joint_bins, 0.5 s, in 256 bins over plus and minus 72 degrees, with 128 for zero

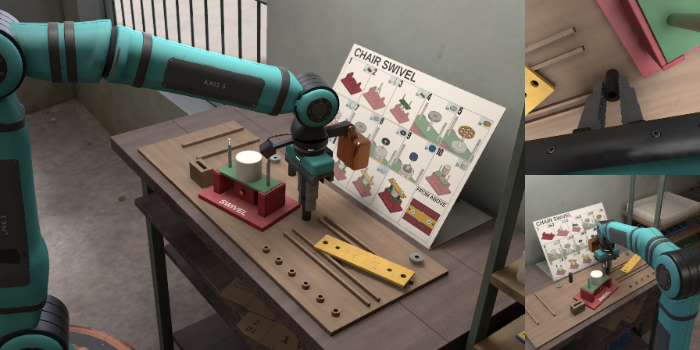R joints 28 -1 110 0 71 -12, 567 -264 53, 0 0 -100, 26 96 0, 17. Camera -212 -989 757, 57 63 -52, 74 -67 0

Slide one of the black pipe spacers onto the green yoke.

125 121 116 128 147 148 27
